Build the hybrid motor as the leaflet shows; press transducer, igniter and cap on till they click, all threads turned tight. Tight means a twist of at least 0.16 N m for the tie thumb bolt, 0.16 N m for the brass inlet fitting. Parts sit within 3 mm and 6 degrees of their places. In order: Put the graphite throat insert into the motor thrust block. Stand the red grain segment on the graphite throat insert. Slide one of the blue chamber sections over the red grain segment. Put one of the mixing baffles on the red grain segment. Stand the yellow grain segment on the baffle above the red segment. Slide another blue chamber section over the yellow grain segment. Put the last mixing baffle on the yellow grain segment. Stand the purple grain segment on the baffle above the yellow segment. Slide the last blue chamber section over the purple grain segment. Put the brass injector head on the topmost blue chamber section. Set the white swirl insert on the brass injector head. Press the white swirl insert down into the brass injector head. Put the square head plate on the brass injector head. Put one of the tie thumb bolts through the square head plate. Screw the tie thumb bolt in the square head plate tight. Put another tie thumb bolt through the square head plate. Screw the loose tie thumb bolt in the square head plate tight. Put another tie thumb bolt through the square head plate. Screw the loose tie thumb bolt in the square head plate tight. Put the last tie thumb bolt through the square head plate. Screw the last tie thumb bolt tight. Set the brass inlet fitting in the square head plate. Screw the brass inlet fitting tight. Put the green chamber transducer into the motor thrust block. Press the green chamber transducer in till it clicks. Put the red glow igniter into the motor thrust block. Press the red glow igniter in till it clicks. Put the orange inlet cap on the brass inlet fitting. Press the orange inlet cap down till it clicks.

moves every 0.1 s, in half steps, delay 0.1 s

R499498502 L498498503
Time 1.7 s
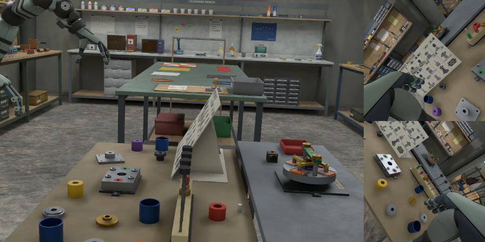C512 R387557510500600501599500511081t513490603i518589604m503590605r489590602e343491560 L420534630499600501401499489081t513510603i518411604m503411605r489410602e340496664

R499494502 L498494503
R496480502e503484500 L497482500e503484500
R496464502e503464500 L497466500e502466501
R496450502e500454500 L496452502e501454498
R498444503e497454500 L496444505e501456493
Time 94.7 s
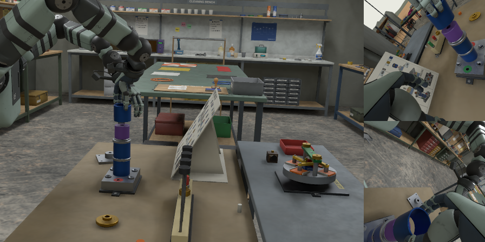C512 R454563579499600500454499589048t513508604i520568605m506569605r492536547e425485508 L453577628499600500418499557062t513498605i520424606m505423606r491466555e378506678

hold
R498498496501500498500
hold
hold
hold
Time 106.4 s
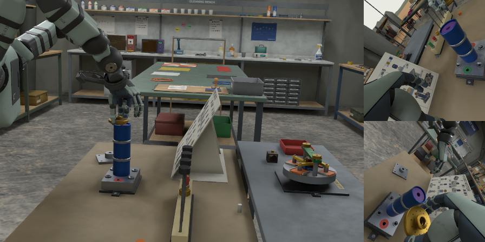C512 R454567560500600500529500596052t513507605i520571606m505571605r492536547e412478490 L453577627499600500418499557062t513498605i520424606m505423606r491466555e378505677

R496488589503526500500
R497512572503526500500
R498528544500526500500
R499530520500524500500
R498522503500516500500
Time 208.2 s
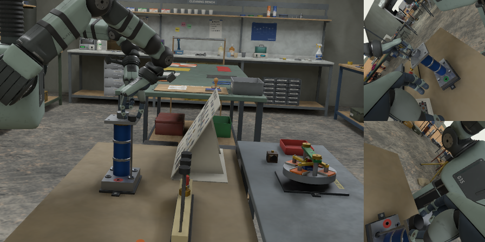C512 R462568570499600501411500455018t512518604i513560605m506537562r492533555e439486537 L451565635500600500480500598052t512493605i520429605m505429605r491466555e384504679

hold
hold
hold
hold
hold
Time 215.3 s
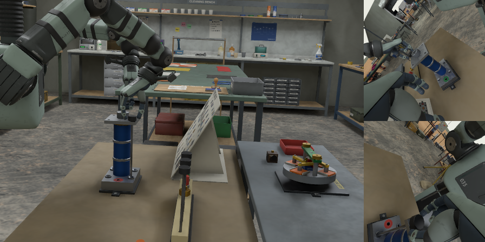C512 R463568570500600501412500453018t513518604i513561605m505537562r492534555e438486538 L451565635500600500480500598052t512493605i520429605m505429605r491466555e384504679

R497500498500504500500t500505500i500496500
R498500499500506500500i500495500
R500500497500508500500t500505500i500495500
R498500496500508500500t500501500i500498500
R498500496500508500500t500508498i501491498m500500499r500500499
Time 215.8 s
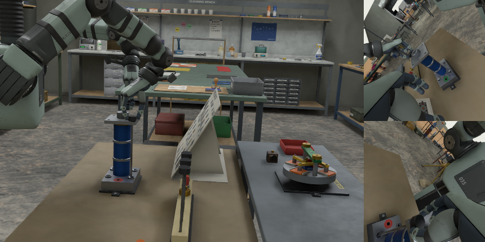C512 R463569570499600501410500457013t513522605i513557606m505537562r492534555e439486537 L451565634500600500480500598052t512493605i520429605m505429605r491466555e384504679

R498498496500510500500t501516495i502484495m500500497r500500497
R498498499501540498500t502519493i503482493
R498500499501576498500t503518494m500500497
R498498496502598501500t502519494i502481493m500500497r500500498
R498498496502606501500r500500498e534512386
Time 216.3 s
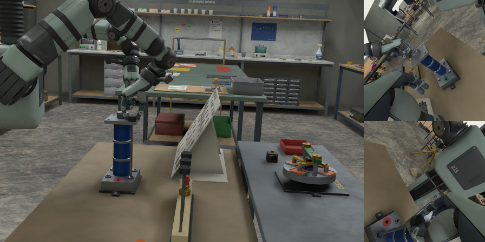C512 R463569570500600501401500486010t513524604i514555605m505537559r492534552e444487527 L451565634500600500480500598052t512493605i520429605m505429605r491466555e384504679

R500498497500606500500t503519494m500500497r500500498
R498498499500606500500
R500498497500606500500m500500497r500500498
R500498497500606500500
R500498497500604500500e477500426
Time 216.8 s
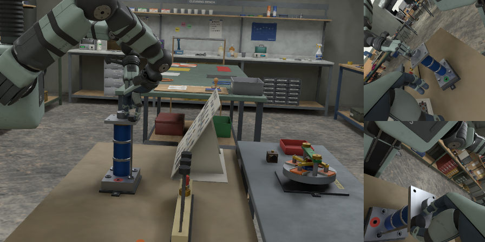C512 R463569570500600501433499574010t513524604i512556605m506537555r492534550e448489498 L451565634500600500480500598052t512493605i520429605m505429605r491466555e384504679

R500498497501606498500m500501498r500501499
R500498497500606500500e475488465
R500498497500606500500
R501500498500606500500
R500500497500604500500r500501499e465448564
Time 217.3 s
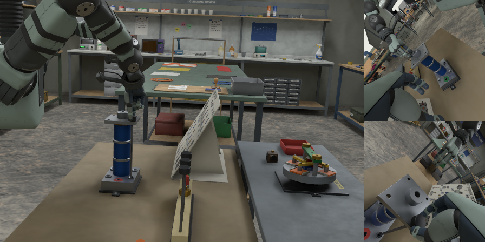C512 R463569570499600501513500599010t513524604i512556605m506538553r492535548e441486486 L451565634500600500480500598052t512493605i520429605m505429605r491466555e384504679

R500500497498604499500e470454586
R500500497498604499500e475464605
R500498497500604500500
R500500497500604500500
R498500496501606498500
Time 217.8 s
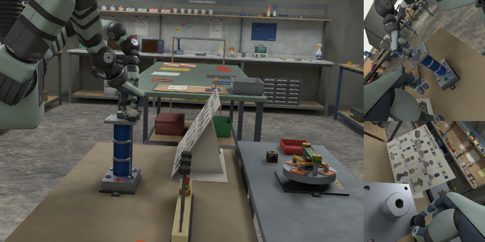C512 R463569570499600500588501548010t514524604i512556605m506538553r492536547e432475510 L451565634500600500480500598052t512493605i520429605m505429605r491466555e384504679

R499500494501608498500e469506613
R499500494500608500500
R499500494500604500500
R498500496500574500500t500519494
R498498496500534500500
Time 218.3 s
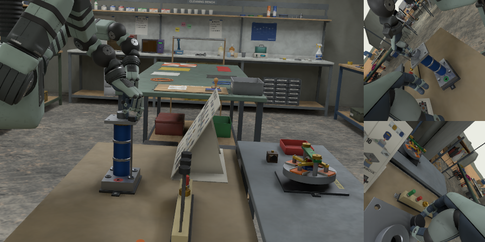C512 R463569570499600501585501447011t514523604i513555605m506538553r492536547e424476538 L451565634499600500480500598052t512493605i520429605m505429605r491466555e385504679

hold
hold
R495500496500496500500t501518494i503483494
R497500498500488500500t500508498i501492498
R497498498500454500500t500499500i500501500
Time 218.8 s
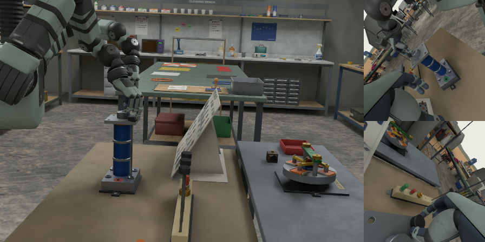C512 R463569570499600501576501435011t513523604i513555605m506538553r492536547e424477541 L451565634500600500480500598052t512493605i520429605m505429605r491466555e385504679

R498498496500420500500
R497498495503404500500t500499500e516478418
R498500496502400501500t499499500i500500499
R498500499500400500500t499498500i500501500
R500500500500400500500t499497500i500502500
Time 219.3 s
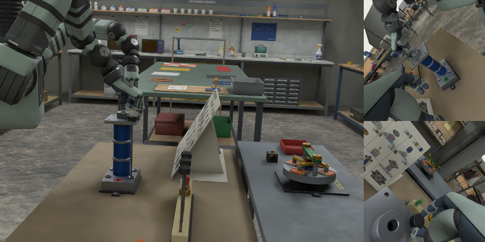C512 R463569569499600501600501496014t513521604i512558605m506538553r492536547e426473525 L451565634500600500480500598052t512493605i520429605m505429605r491466555e385504679

R497498500500400500500t500498500
R498498499501400498500e561554365
R498498496501400498500t500499500m500499504r500499504
R501500496500400500500m500500505r500498505
R500498497500400500500m500500505r500498506
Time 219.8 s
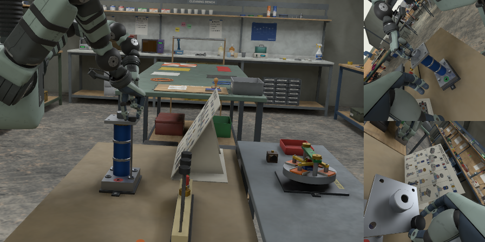C512 R462569570499600501571500570017t513519604i512560605m506538553r492536547e439482493 L451565634500600500480500598052t512493605i520429605m505429605r491466555e384504679

R498498499501400498500m500500505r500499505
R498498499501400498500i500501500
R498500499500400497500m500499503
R497500500500400497500m500500502
R497500500500406500500
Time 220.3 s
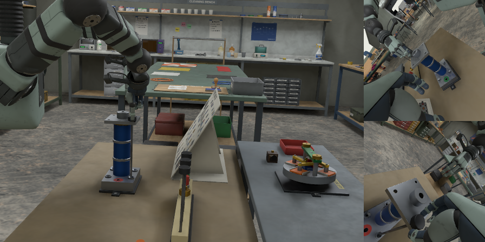C512 R463569569499600501488499599018t513518604i512561605m506537560r492534555e446492485 L451565634500600500480499598052t512493605i520429605m505429605r491466555e384504679

R498498499500440500500m500500501
R497498498500478500500
hold
Ri501500500
hold
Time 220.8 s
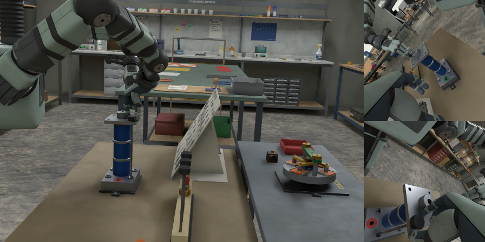C512 R463569570500600501439499579018t513518604i512561605m506536562r492534555e449492494 L451565634500600500480500598052t512493605i520429605m505429605r491466555e384504679

hold
Ri500500501
R501500498
R500500497
hold
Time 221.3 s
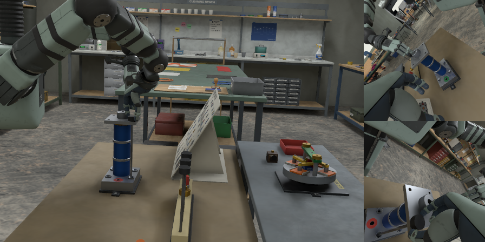C512 R463569570500600501439499579018t513518604i513561606m506536562r492534555e449492494 L452565634500600500480500598052t512493605i520429605m505429605r491466555e384504679

Ri500500499
hold
R498498499500502500500t500504500i500494499
R498498499500504500500t500505500i500496500
R497498498500506500500t500505500
R497498498500508500500t500505500i500501500
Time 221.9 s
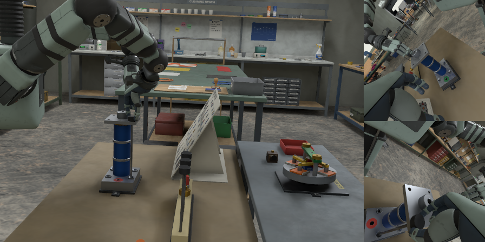C512 R463569570500600501441499580013t513521605i513558605m506536562r492534555e449492494 L451565634500600500480500598052t512493605i520429605m505429605r491466555e384504679

R498500499500508500500t500506499i500494499e503508492
R498500499500508500500t502518494i503481494m500500498r500500498
R497500498500530500500t504529487i505470487m500500497
R497498498500568500500t504532484i505468484r500500497
R497498498500598500500t505533484i505468484m500500497
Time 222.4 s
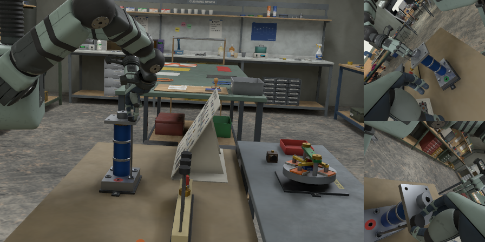C512 R463569570499600500457499590009t512524604i513556605m506536560r492534553e449493490 L452565634499600500480500598052t512493605i520429605m505429605r491466555e384504679

R497498498501608498500m500500497r500500498
R498498499501584498500r500500498
R498498499500542500500m500500497r500500498
R501498498500512500500
Rm500500498r500500498
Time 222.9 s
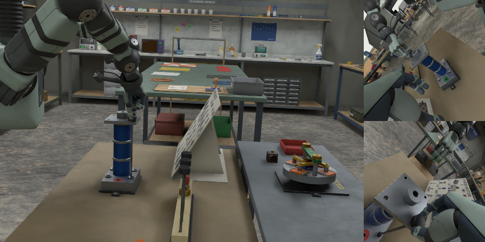C512 R463569570500600501521499598009t511525604i513556605m506536556r492534551e443490484 L451565634500600500480500598052t512493605i520429605m505429605r491466555e384504679

hold
R498498499500506500500m500501498r500501498
R498498499500518500500
R498498499500526500500e498494506
R498498499500528500500
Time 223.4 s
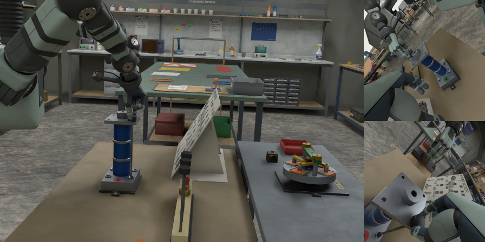C512 R463569570500600501530499595010t512525604i513556605m506537553r492535548e442489484 L451565634500600500480500598052t512493605i520429605m505429605r491466555e384504679

R498498499500528500500r500501499
R498498499500528500500
R498498499500528500500
R500498497500528500500
R500498497498528499500t510532485i505469485r500501500
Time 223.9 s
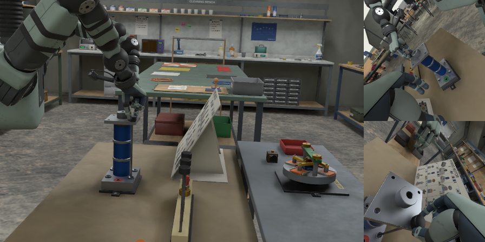C512 R463569570499600501553499585009t509525604i514555605m506537553r492536547e441486488 L451565634500600500480500598052t512493605i520429605m505429605r491466555e384504679

R500498497498528499500
R500498497500528500500
R500498497500528500500
R499498494500524500500
R499498494500516500500t513532484
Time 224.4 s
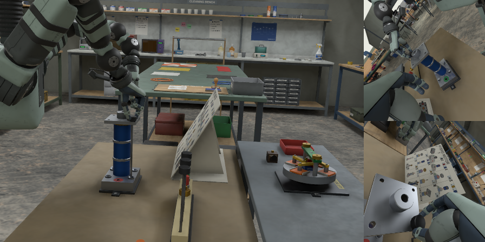C512 R463569570499600501572500569009t508525604i514555605m506537553r492536547e438480495 L451565634500600500480500598052t512493605i520429605m505429605r491466555e384504679

R499498494500512500500
R499498494500510500500
R499498494498510499500
R498498496500498500500t514533484i505470485
hold
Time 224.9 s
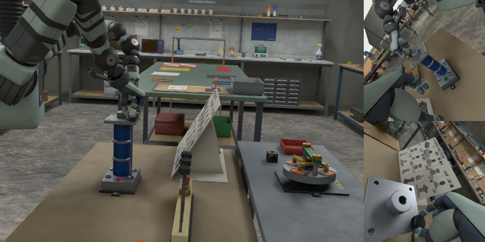C512 R463569570500600501578500563009t508525604i514555605m506537553r492536547e436478499 L451565634500600500480500598052t512493605i520429605m505429605r491466555e384504679

hold
hold
Rt515533483
hold
R498498496500504500500
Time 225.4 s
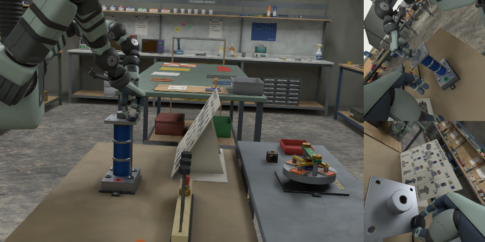C512 R463569570499600501576500565009t508524604i513555605m506537553r492536547e437479498 L451565634500600500480500598052t512493605i520429605m505429605r491466555e384504679

R498498496500506500500
R498498496500508500500
R498498496500508500500
hold
Rt516533483
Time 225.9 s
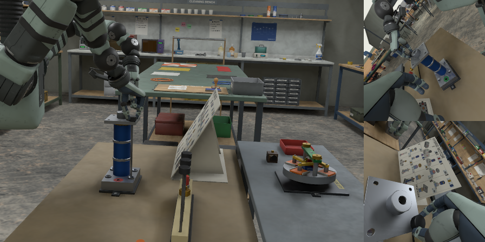C512 R463569570499600501579500562009t509524604i513555605m506537553r492536547e436478499 L451565634500600500480500598052t512493605i520429605m505429605r491466555e384504679

hold
hold
Rt511523491i503480492
R497496498t502506499i500495499
Rt499500500i499500500
Rt500499500i499500500
